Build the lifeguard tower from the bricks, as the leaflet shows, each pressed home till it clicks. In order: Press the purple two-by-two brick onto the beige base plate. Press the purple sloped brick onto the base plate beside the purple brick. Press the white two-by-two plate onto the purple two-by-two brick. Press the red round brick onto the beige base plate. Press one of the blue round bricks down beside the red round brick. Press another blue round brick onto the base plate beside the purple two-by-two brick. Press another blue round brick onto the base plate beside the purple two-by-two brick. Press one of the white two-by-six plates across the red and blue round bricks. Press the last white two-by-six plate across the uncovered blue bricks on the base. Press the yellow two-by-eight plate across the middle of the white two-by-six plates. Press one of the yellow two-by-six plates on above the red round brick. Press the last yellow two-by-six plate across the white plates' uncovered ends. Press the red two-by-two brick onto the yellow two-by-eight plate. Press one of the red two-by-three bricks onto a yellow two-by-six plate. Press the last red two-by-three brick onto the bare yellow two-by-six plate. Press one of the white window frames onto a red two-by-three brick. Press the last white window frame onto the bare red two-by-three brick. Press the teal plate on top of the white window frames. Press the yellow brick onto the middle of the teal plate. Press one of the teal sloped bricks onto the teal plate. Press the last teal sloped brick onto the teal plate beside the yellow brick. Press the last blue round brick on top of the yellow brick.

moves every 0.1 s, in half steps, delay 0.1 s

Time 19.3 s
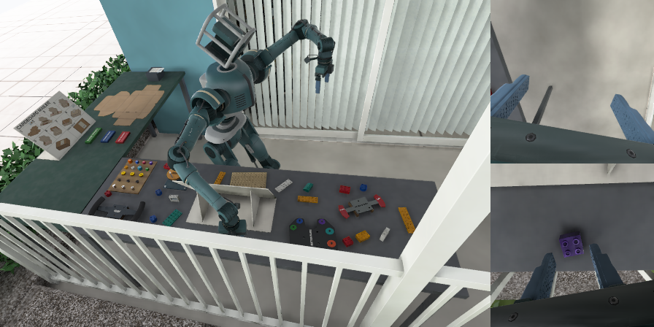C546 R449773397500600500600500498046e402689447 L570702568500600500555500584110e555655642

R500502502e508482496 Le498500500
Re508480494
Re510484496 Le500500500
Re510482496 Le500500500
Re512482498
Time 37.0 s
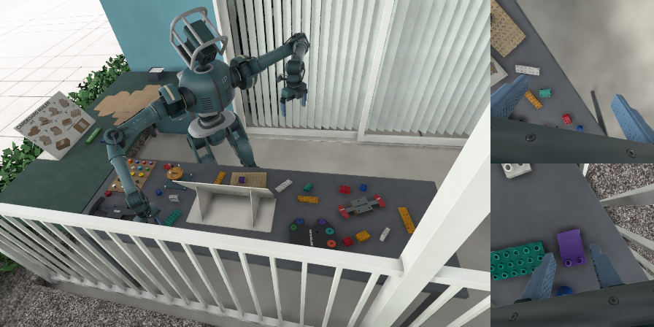C546 R353779422510599492440500420046e322687487 L528702524500600500585500553110e545654598

R504518498
R502512500
hold
hold
hold
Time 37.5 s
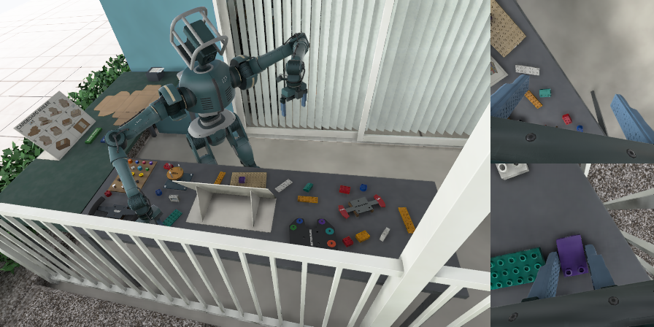C546 R354782422511599492440500420035e323688486 L528702524500600500585500553110e545654598

R500500500500500500465
R500498500
R498486500
R494474504502500504500
R488466510508500510500
R484466511511500514500
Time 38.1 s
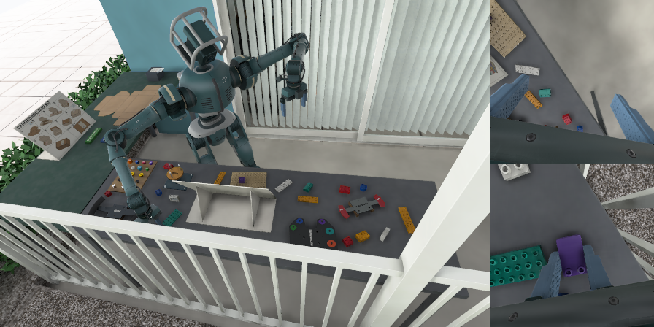C546 R353779422509599493440500420030e322687487 L528702524500600500585500553110e545654598

R486472509510500510500
R492478508504498506500
R496480504502494502500
R498476502502490502500
R498464502502482502500
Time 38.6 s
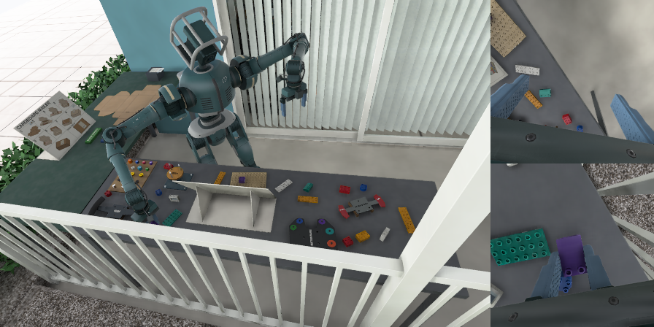C546 R350772424503600498441500419030e321686488 L528702524500600500585500553110e545654598

R500448502502472502500
R504438502502466502500
R506432504500464502500
R506430504500462502500
R506430506502462502500
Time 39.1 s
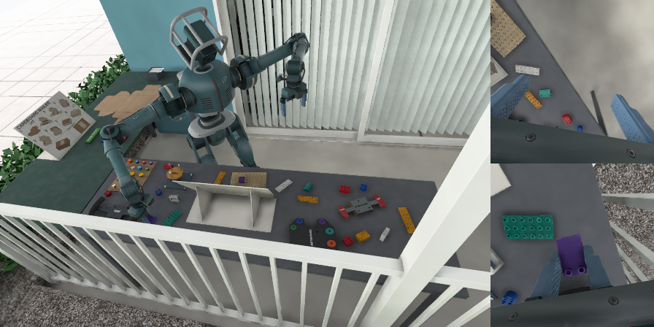C546 R351759425501600499463500407030e318685491 L528702524500600500585500553110e545654598

R508430508502462502500
R512432508500464500500
R516432511500462500500
R518434513500462500500
R521434515500462500500
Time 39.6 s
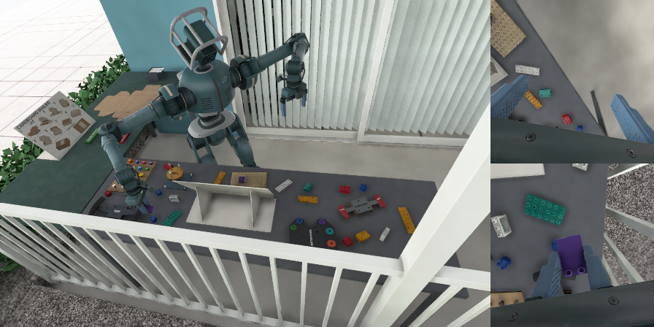C546 R353740427500600500498500400030e316683493 L528702524500600500585500553110e545654598

R523436517502462500500
R529440519502462500500
R533442521500462500500
R537444525500462500500e506484496
R539450530500464500500e508482494
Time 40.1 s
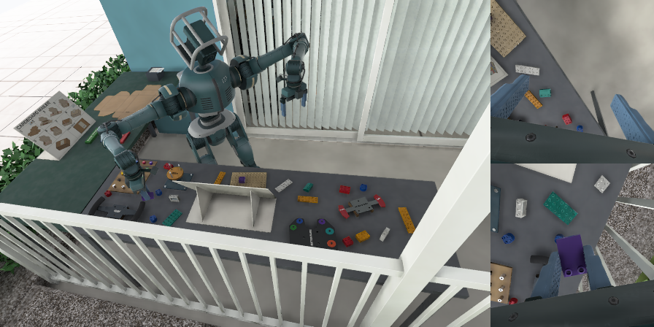C546 R360723432500600500532500405030e317681492 L528702524500600500585500553110e545654598

R545456532500464500500
R549462534500462500500
R553466536502462500500
R551474538502464500500
R555480538500464500500
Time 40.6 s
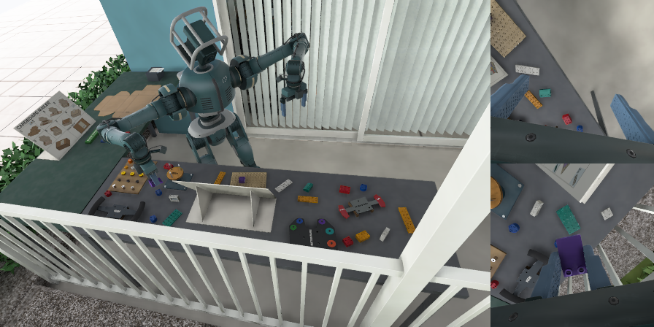C546 R373712440500600500563500422030e319677490 L528702524500600500585500553110e545654598

R556486540500462500500
R556492540500462500500
R556496540500462500500
R556498540502464500500e521480485
R555502538502466498500
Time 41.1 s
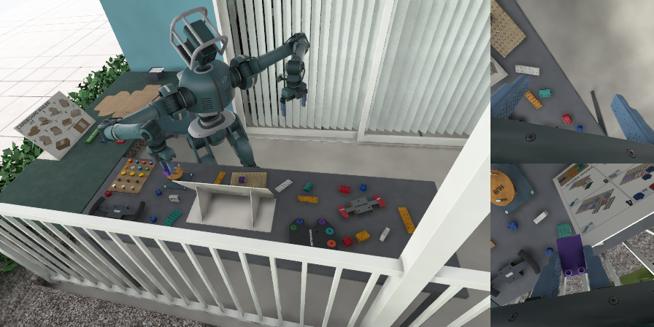C546 R387708451500600499586500448030e324674486 L528702524500600500585500553110e545654598

R545504530500472498500
R535506525500476500500
R529504521500480500500
R531506521500480500500
R539510528500474500500
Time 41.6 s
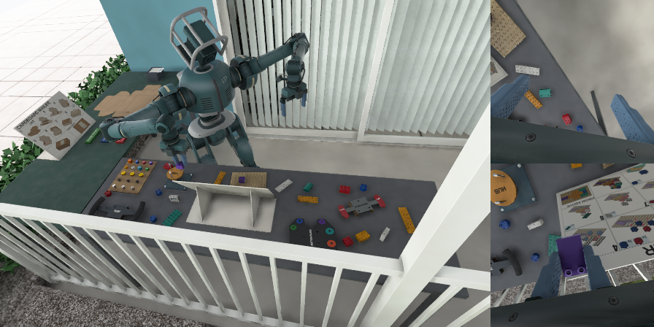C546 R399709459500600500596500471030e329671482 L528702524500600500585500553110e545654598

R551514536500466500500
R555516538502464498500
R555518538502464498500e541486480
R555522538500462500500e543484480
R553526538500462500500
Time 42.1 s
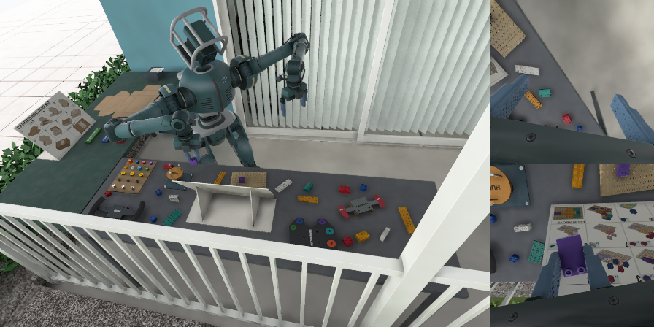C546 R412713468500600501600500501030e337668477 L528702524500600500585500553110e545654598

R553530538500462500500
R551532534500464498500
R551536534500462498500
R549540534500462500500
R545544532500462500500
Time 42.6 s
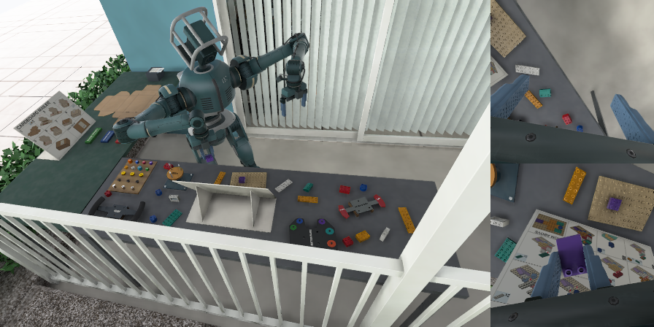C546 R425721478500600500594500535030e350667471 L528702524500600500585500553110e545654598

R541548530500462500500e549510484
R539550528500462500500e549510486
R537554525500462500500e551514488
R533560523500462500500
R529560519500464498500
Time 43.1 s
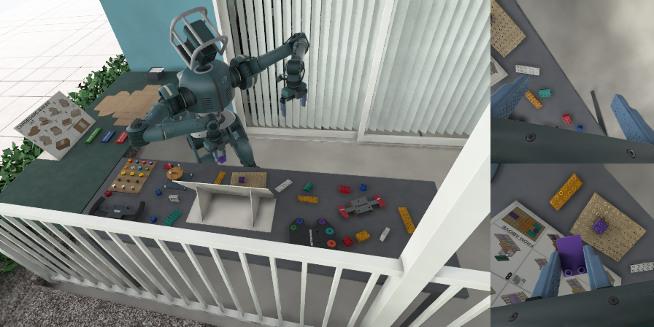C546 R436734485499600500576501565030e364670467 L528702524500600500585500553110e545654598

R525562517500464498500
R521566515500462500500
R518568513500462500500
R514568511500464500500
R512566508500464498500
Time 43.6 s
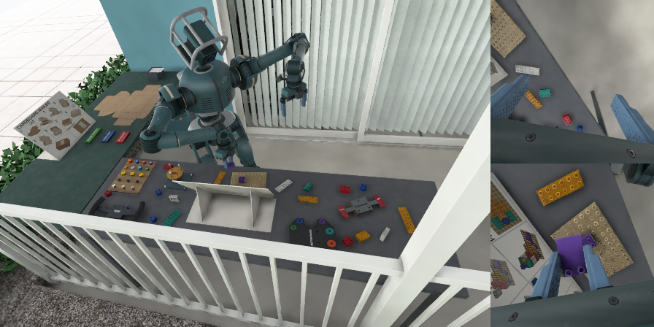C546 R443751490499600500549500587030e374679465 L528702524500600500585500553110e545654598

R510568506500462500500
R506564502500464500500e520526501
R502558502500470500500
R500542500502478504500
R498530502502486510500
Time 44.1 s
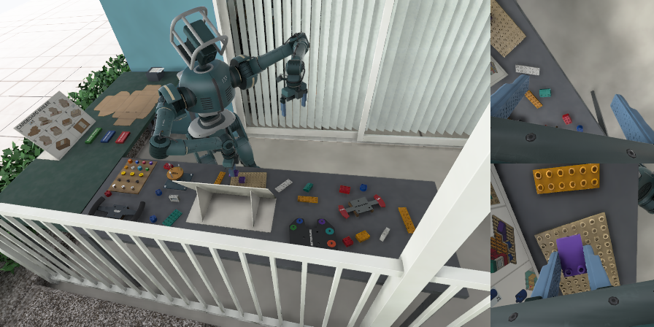C546 R445768491500600500519500598030e380687465 L528702524500600500585500553110e545654598

R496514500501494514500
R496506500501498514500
R496500500502500512500
R498500502502500510500
hold
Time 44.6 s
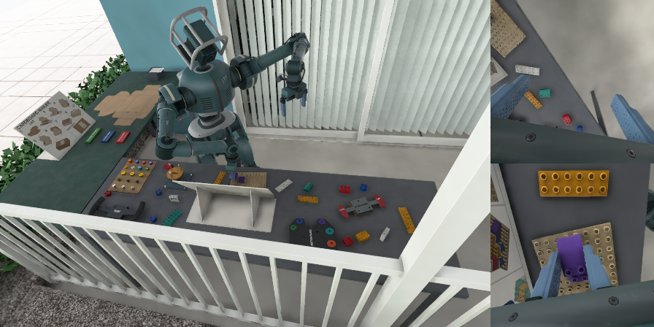C546 R444773492489599502512500599030e385689465 L528702524500600500585500553110e545654598

R500500500500500502500
R500500500
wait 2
R500508500
R502516498
R502524498498502502500
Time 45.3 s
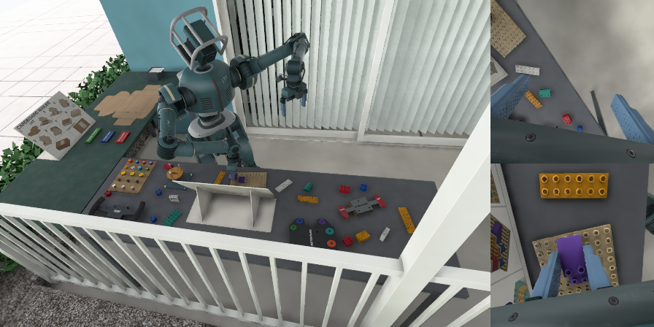C546 R444773492486599502512500599030e387689466 L528702524500600500585500553110e545654598

R502528500
R502526500
R502516500
R502510500
R500508500
